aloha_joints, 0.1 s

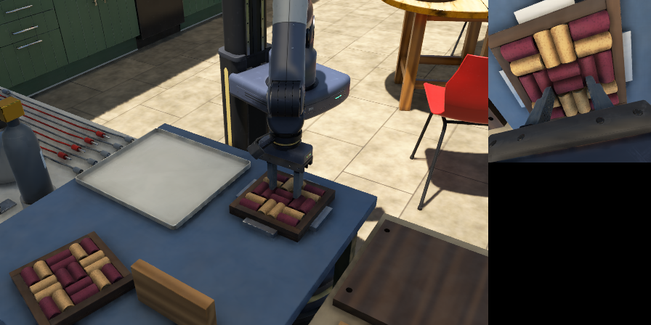R joints 46 50 81 1 49 27, 405 -356 44, 1 0 -100, -96 -28 -1, 52. Torso joints 540. Base. Camera 1019 -954 692, -65 51 -56, 63 77 -3
[0.806, 0.876, 1.411, 0.012, 0.851, 0.476, 0.47, 0.540, 0.000, 0.000, 0.000]

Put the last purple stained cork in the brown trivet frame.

[0.805, 0.873, 1.411, 0.014, 0.853, 0.475, 0.57, 0.540, 0.000, 0.000, 0.000]
